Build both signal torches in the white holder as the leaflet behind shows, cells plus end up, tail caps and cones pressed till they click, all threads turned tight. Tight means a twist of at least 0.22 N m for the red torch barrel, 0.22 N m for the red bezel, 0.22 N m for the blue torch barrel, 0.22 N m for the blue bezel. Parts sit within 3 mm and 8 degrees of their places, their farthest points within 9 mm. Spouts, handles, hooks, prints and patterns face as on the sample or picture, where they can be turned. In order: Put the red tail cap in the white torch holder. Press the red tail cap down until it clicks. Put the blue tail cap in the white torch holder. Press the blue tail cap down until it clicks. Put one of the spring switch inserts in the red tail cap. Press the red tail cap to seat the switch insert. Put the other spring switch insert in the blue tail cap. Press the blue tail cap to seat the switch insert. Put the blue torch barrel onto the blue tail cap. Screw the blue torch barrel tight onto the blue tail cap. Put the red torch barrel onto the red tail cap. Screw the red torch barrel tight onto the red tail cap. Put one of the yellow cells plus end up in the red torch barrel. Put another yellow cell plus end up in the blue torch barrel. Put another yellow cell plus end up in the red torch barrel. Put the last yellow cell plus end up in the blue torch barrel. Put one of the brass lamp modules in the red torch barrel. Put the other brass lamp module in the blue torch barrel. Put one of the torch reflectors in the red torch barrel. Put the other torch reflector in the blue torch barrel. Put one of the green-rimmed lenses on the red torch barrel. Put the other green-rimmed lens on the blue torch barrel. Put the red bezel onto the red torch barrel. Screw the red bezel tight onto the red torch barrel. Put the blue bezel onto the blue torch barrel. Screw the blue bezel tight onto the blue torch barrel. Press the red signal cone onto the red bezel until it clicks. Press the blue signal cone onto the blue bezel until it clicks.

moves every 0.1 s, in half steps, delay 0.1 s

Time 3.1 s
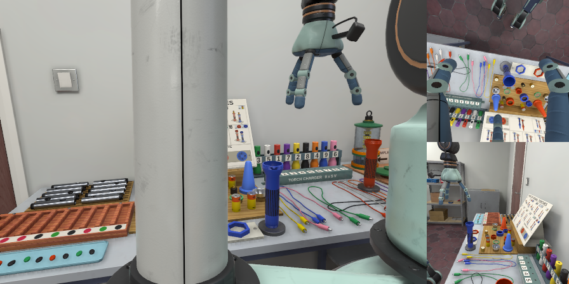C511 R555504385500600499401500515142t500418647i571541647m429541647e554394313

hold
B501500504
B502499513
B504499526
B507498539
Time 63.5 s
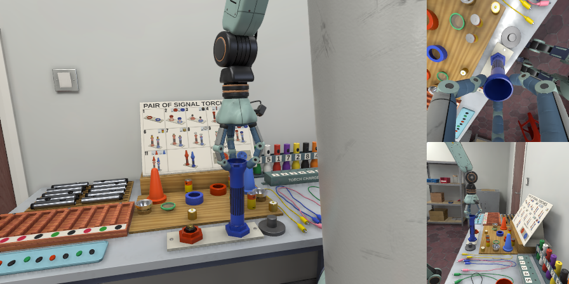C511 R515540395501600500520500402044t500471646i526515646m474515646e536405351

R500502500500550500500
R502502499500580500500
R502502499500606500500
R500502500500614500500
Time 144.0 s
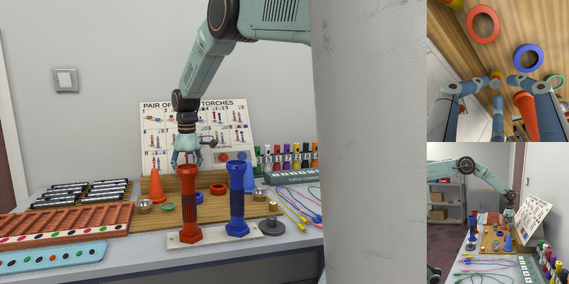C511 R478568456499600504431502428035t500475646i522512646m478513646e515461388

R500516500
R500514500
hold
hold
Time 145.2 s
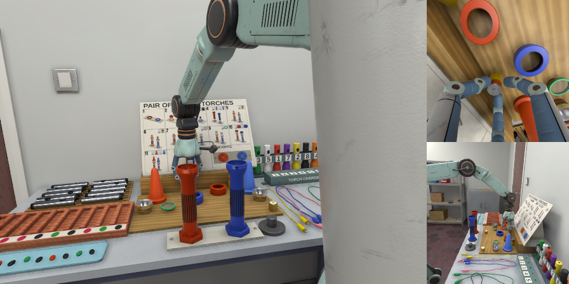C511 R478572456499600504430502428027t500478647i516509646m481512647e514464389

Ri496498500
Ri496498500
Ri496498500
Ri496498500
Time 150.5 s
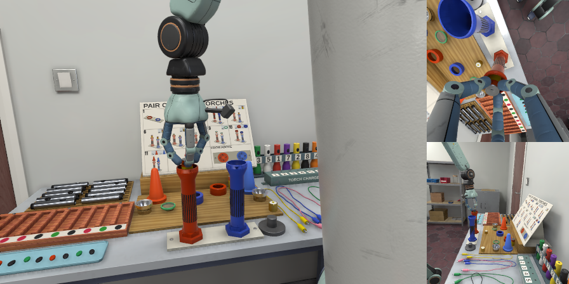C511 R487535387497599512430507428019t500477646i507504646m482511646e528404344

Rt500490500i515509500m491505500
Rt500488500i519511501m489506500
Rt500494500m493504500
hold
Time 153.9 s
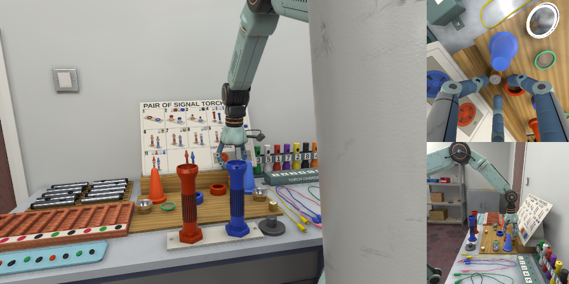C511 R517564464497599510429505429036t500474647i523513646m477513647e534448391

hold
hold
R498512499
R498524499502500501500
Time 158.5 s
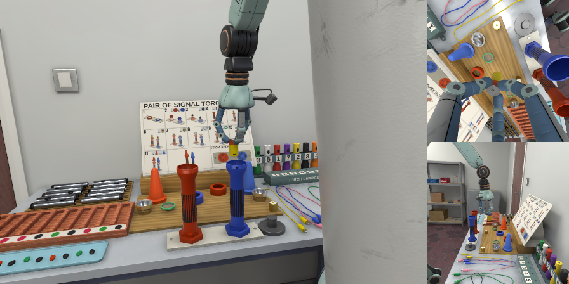C511 R516530420497599513429507430017t500480646i507504645m482512646e539406355

R499470405
R497480407
R497494428
R498508455
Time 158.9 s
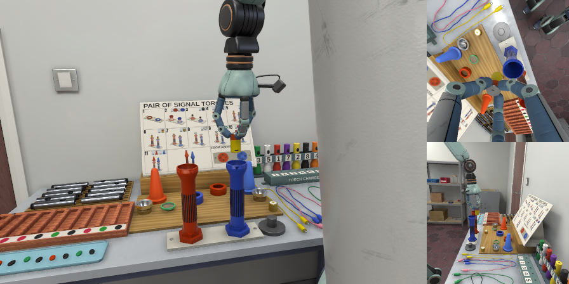C511 R516523399497599513429507430017t500480646i507504645m482512646e543398338

R498514478
R500508494t500511495i489494494m514488492
hold
R500500500
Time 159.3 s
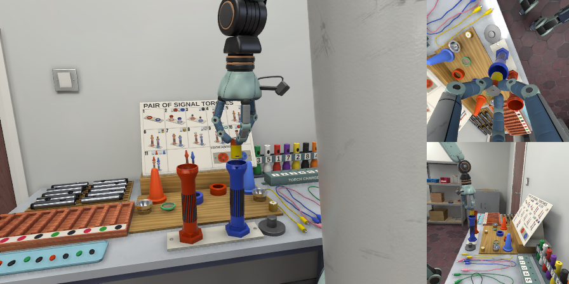C511 R515525393497599512429506430017t500480646i507504645m482512646e544397336

hold
R500510500
R500526500
R500534500
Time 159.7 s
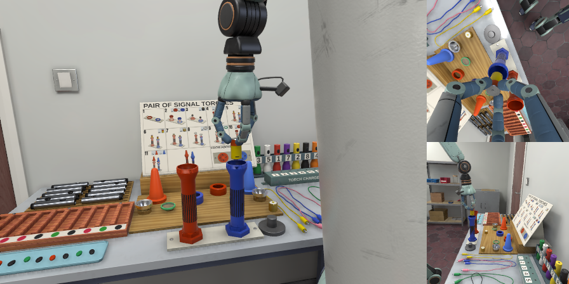C511 R515526393497599512429506430017t500480646i507504645m482511646e544397336

R498536501
R500532500
R500524500
R500514500
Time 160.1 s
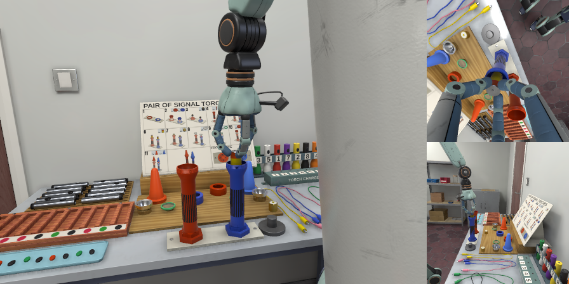C511 R515534393497599512429506430017t500480646i507504645m482511646e541400342

R500506500
Ri489495494
R500500500
hold
Rt500506497i495498497m508494496
Rt500499500i500499500m501500500
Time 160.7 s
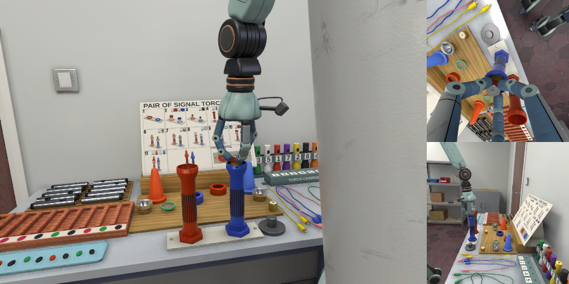C511 R515536393497599512429506430017t500480646i507504645m482512646e540401344

Rt500498500i502501500m498501500
Rt500496500i503502500m497502500
Rt500490500i515509500m491505500
Rt500487500i519512500m488506500
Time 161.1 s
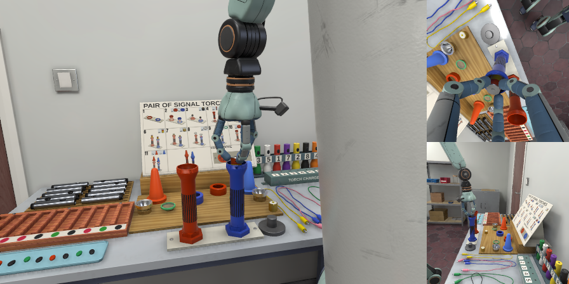C511 R515535393497599512429506430023t500477646i510505645m479513646e540401344

Rt500492501i517510501m493503501
Rm498500500
Ri504502501m501499500
Rt500501500
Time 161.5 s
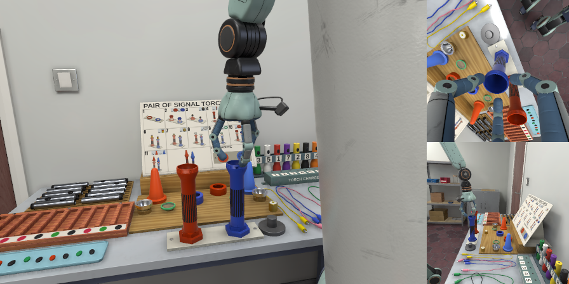C511 R515535393497599512429506430050t500467647i527516646m471517647e540401344

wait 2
R500482500
R497466503
R486460508498498501500
R471466516498496499500
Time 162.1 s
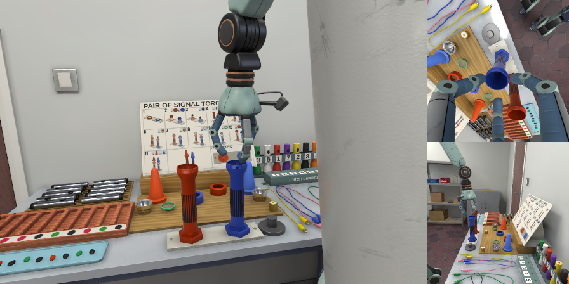C511 R515532393497599512429506430049t500468647i528516647m472517646e541399341

R456498529498494499500
R444532538495492497500
R441554541493490498500
R442568539491490498500
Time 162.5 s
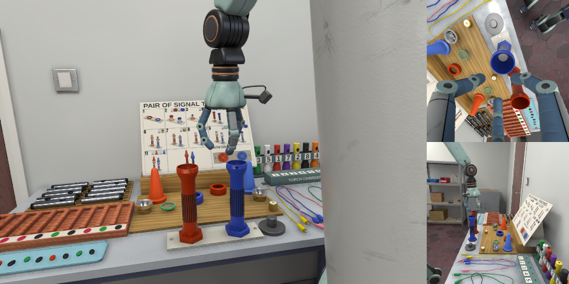C511 R506531399498600509433505426049t500468647i528516647m472517646e537402346

R446578536491488496500
R451582534491488496500
R455586531494490500500
R458588528496490501500
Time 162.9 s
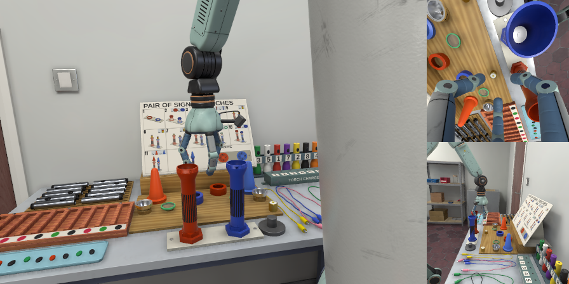C511 R494547407501600501439501421049t500468647i528516647m472517646e524416362

R465586522500490500500
R472582518501492502500
R484562511
R495544505502498501500
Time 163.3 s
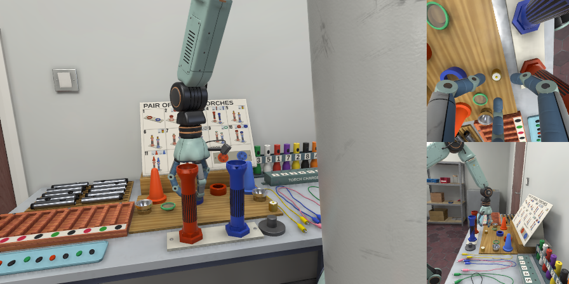C511 R486566412501600499445500416049t500468647i528516647m472517646e515432372

R498522501
hold
hold
hold
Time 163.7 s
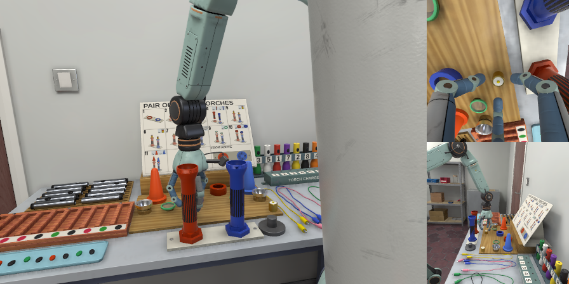C511 R485572413500600500446500416049t500468647i528516647m472517646e513437374

R500512500
R499524498
R498526501
R498520501
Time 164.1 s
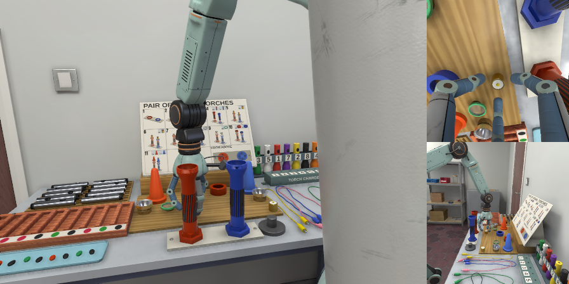C511 R485575412500600500446500416049t500468647i528516647m472517646e512438375

R500512500
hold
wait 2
Rt500505500i495497500m504497500
hold
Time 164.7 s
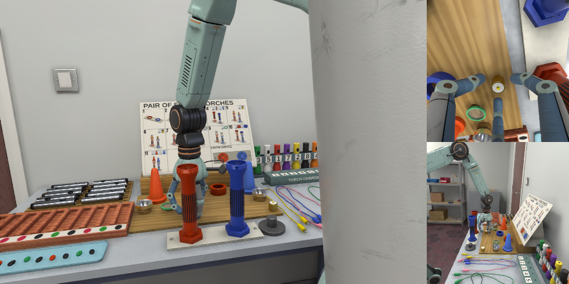C511 R485577413500600500446500416049t500468647i528516647m472517646e512440376

Rt500505500
Rt500505500i495497500m504498500
Rt500505500i495497500m504498500
Rt500505500m504498500
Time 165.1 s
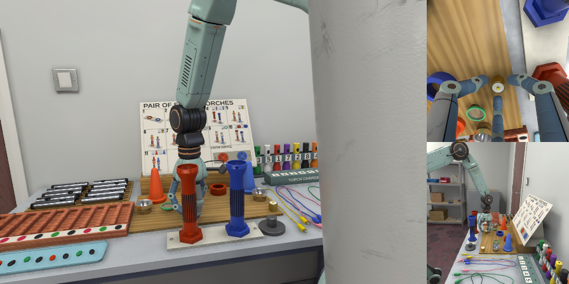C511 R485577413500600500446500416038t500473647i523513647m476514646e512440376

Rt500505500i495497500m504498500
Rt500505500i495497500m504498500
Rt500505500i495497500m504498500
Rt500505500i495497500m504498500
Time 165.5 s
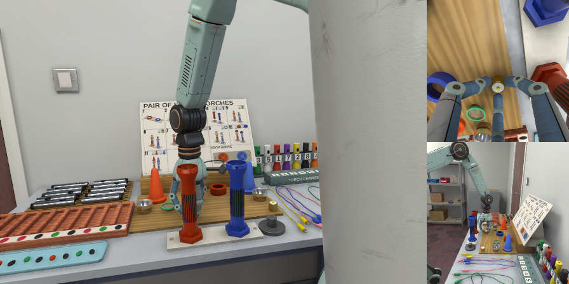C511 R485577413500600500446500416027t500480647i518510647m480512647e512440376

Rt500501500i499499500m504497500
Rt500503498i495497497m503498498
Rt500506497i491495495m508495496
Rt500509496i488494494m510495495
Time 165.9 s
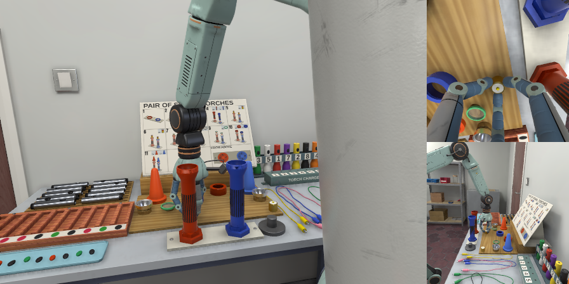C511 R485577413500600500446500416022t500481647i516509647m482510647e512440376

R500492500t500507497i491495496m508496496
R500476500
R500452500i492495496
R499424498
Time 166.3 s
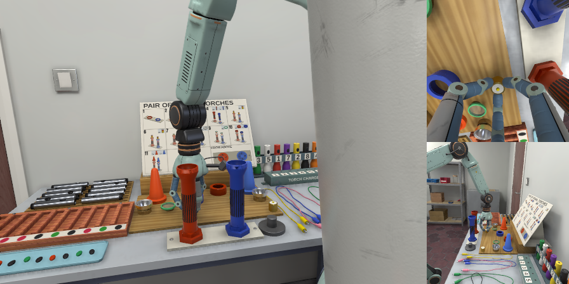C511 R485574413500600500446500416021t500483646i515509647m482510646e512439375

R500404494
R502396491
R501388487t500507497i490494495m510495496
R500390479t500508496i489493494m511494495
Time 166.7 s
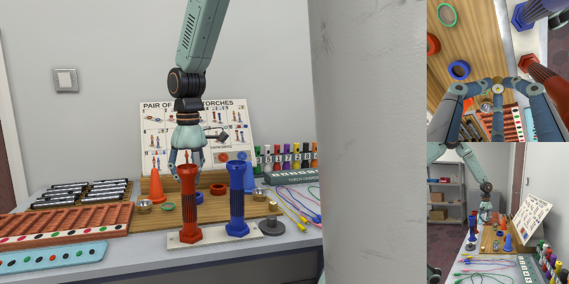C511 R485552411500600500446500416021t500483646i515509647m483510646e518425368

R502398468t500509496i488493494
R502402454
R503426441
R503460427
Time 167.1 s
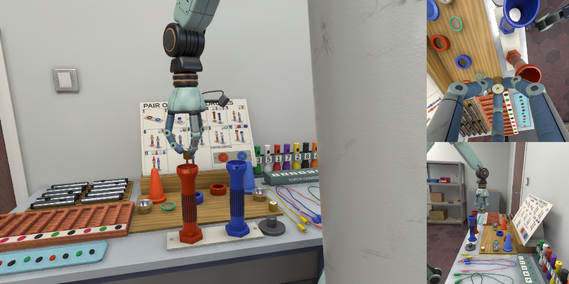C511 R486530403500600501446501416020t500483646i515509647m483510646e525411354

R504494431
R501516452
R501522473
hold
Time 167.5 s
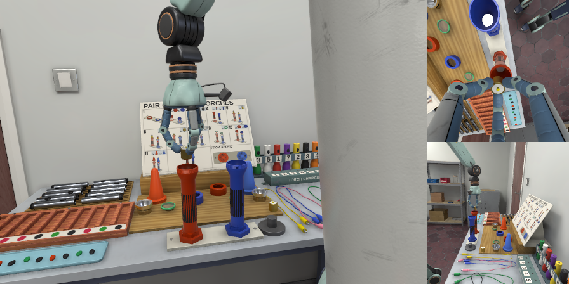C511 R486530390500600500446501416020t500483646i515509647m483510646e529405346

hold
hold
R502508499498500499500
R502518499
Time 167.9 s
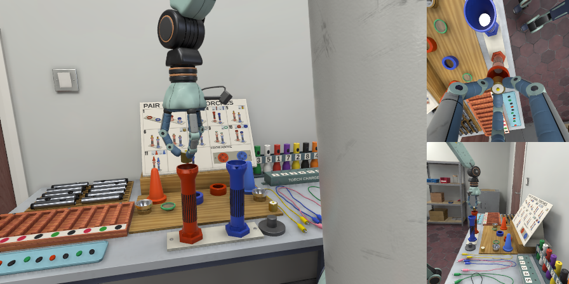C511 R486531389500600500446500416020t500483646i515509647m483510646e528405346

R502520499
R500516500
R500516500
R500514500
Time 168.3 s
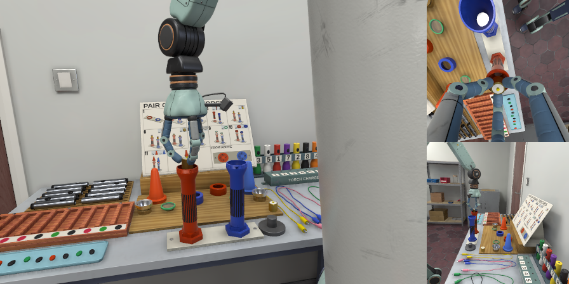C511 R487535389501600499446500416020t500483646i515509647m483510646e526407348

R500508500
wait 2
Rt500506497i491495495m509495496
Rt500502499i497498499m503498499
Rt500499500i501501500m499501500
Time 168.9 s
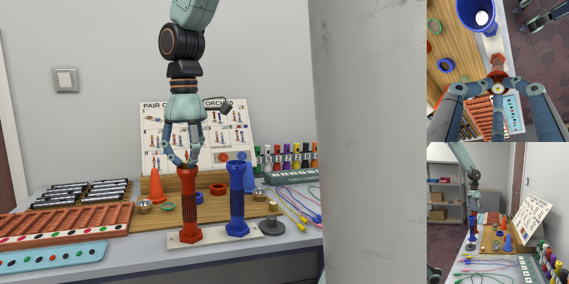C511 R487536389501600499446500416020t500483646i515509647m483510646e526408349

Rt500497500i503502500m497502500
Rt500495500i504503500m496503500
Rt500493500i507504500m495503500
Rt500495500i505503500m497501500
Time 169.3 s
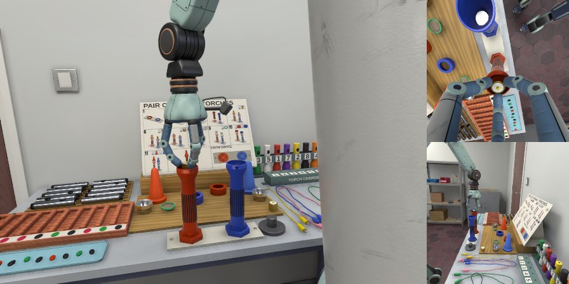C511 R487536389501600499446500416027t500480646i518510647m480512646e526408349

Rm499500500
hold
hold
R502488506
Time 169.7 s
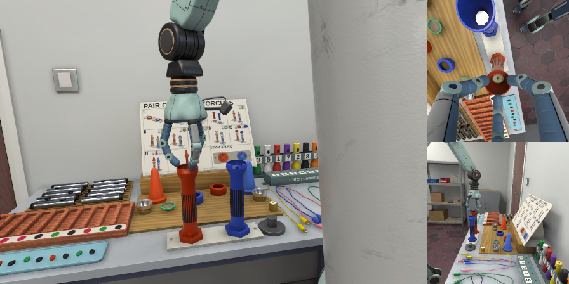C511 R487536389501600499446500416035t500475646i522513647m478513646e526408349

R507478517
R520484542
R533498566
R546514578
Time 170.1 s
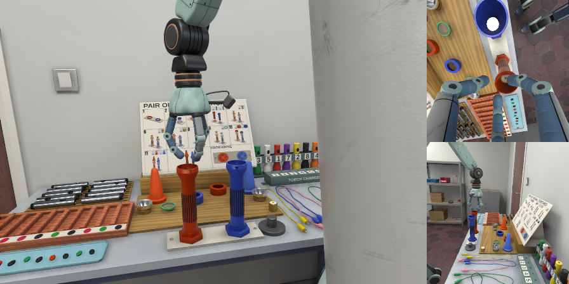C511 R490533396501600499446500416035t500475646i523513647m478513646e527407350

R558526582
R568536573
R573540561
R579546553
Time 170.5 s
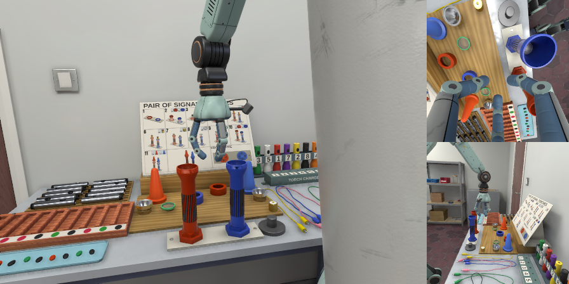C511 R503539412500600498446499416035t500475646i523513647m478513646e530412360

R581550544
R582552534
R585554524
R585558516502500499500
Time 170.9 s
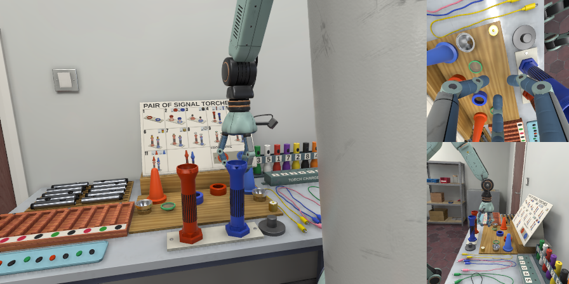C511 R521551421500600498446499416035t500475646i523513647m478513646e535419370

R583562508
R577568502
R567568496
R542554495
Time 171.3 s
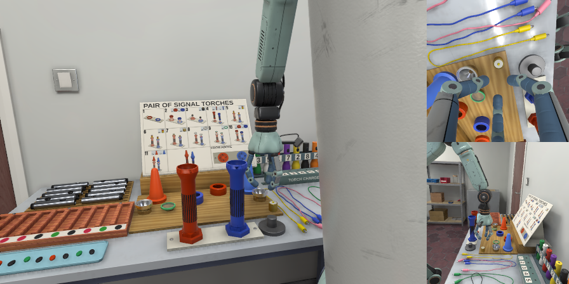C511 R538565423500600499446499416035t500475646i523513647m478513646e542426379

R522538496
R506520498
hold
R500500500
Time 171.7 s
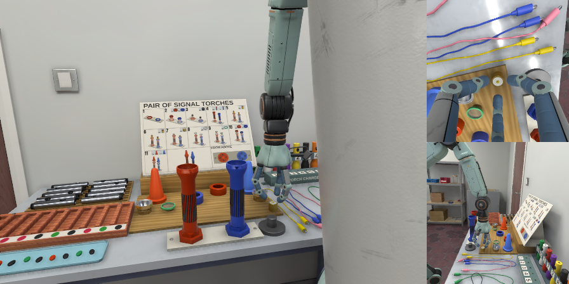C511 R543572422500600499446499416035t500475646i523513647m478513646e544431384

hold
R500500500
R498508501
R498516501502500501500
R498520501
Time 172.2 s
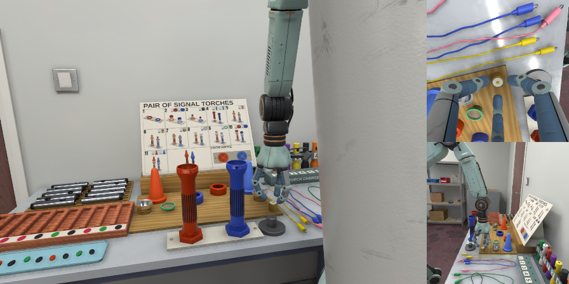C511 R543573422500600499446500416035t500475646i523513647m478513646e544432384

R500518500
R500514500
R500512500
hold
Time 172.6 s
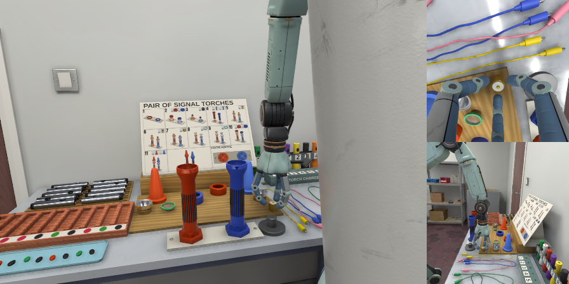C511 R542577422500600500446500416035t500475646i523513647m478513646e544435386

R500502500
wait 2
Rt500504500i495497500m504498500
hold
Rt500504500m504498500
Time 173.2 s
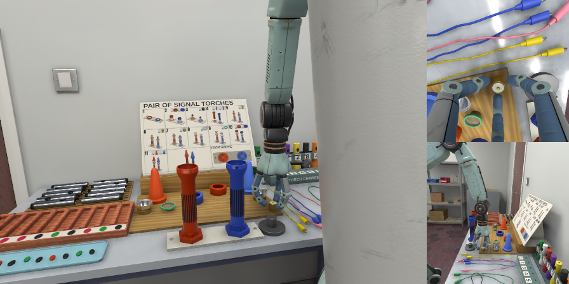C511 R542577422500600500446500416032t500476646i521512647m479512646e544435386

Rt500504500i495497499m504498500
Rt500504500i495497500m504498500
Rt500504500m504498500
Rt500501500i498499499m502499499
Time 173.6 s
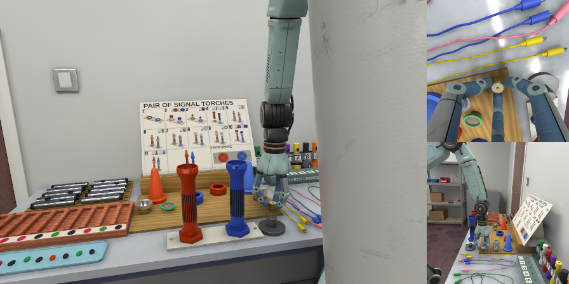C511 R542577422500600500446500416023t500481647i516510647m483510647e544435386

Rt500504498i494496496m506496497
Rt500507496i490494494m510494494
Rt500509496i488493494m512493494
R500492500i489494494
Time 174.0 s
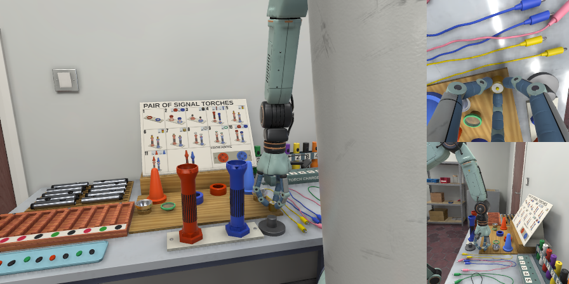C511 R542577422500600500446500416021t500481646i515509646m484509646e544435386

R500480500m511494495
R497458497i490494495
R494434493
R489416489
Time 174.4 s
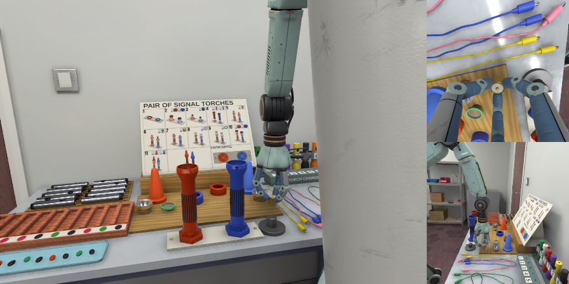C511 R542571422500600501446500416021t500481646i515509646m484509646e544432384

R481406482
R472408473
R466410468498500499500
R460416461
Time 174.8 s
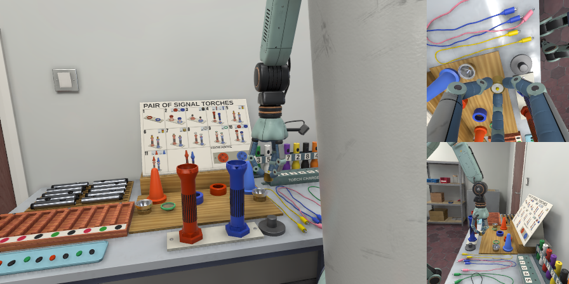C511 R537551417500600501446501416021t500481646i515509646m484509646e544417371

R452420455
R447430450
R444438447
R443450443
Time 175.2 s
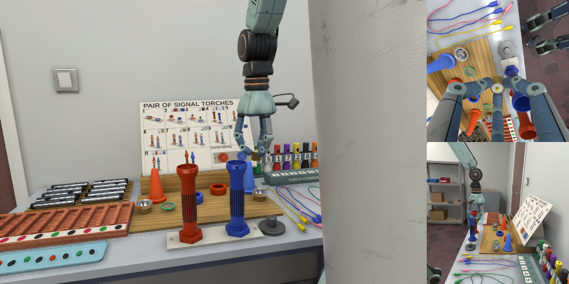C511 R527534406501600500446501416021t500481646i515509646m484509646e542406355

R443468445
R453490457
R470512473
R487518489
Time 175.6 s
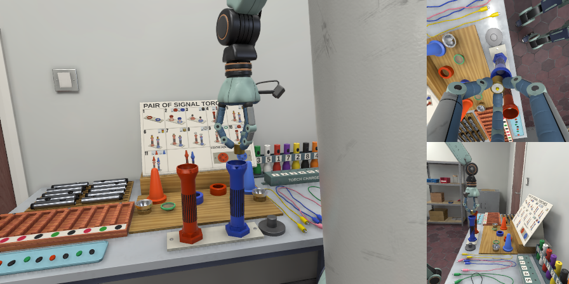C511 R516529396501600500446501416021t500481646i515509646m484509646e541401344

hold
hold
hold
R499510498
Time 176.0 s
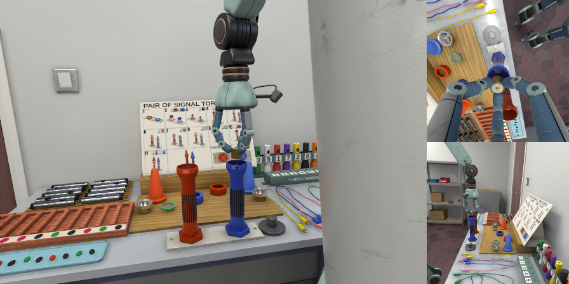C511 R515531395501600500446500416021t500481646i515509646m484509646e540401345

R499518498499500502500
R499518498
R500516500500500500500
R500516500
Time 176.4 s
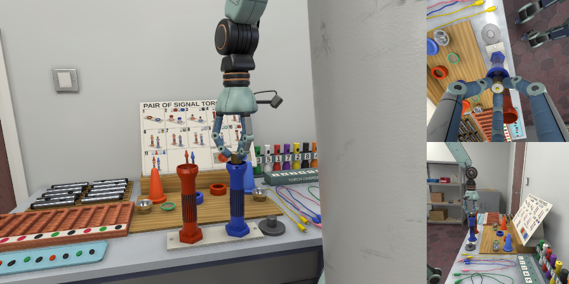C511 R515534395500600499446499416021t500481646i515509646m484509646e539402347

R500514500
hold
R502502499
hold
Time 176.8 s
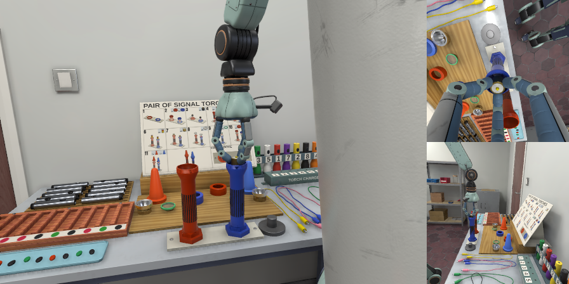C511 R515536395500600499446499416021t500481646i515509646m484509646e538404349

R500500500
Rt500506497i493496496m508496496
Rt500502499i497498499m503498499
Rt500499500i501501500m499501500
Rt500497500i503502500m497502500
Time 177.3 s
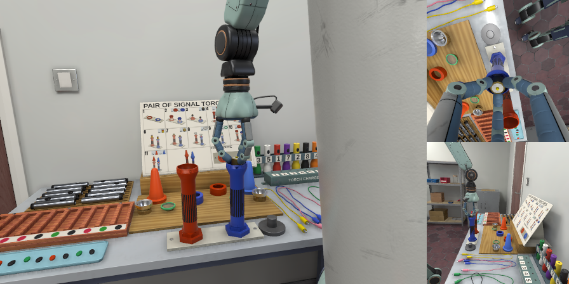C511 R515536395500600499446499416022t500481646i516509646m483509646e538404349

Rt500495500i504502500m496502500
hold
Ri503502500
Ri503502500m498501500
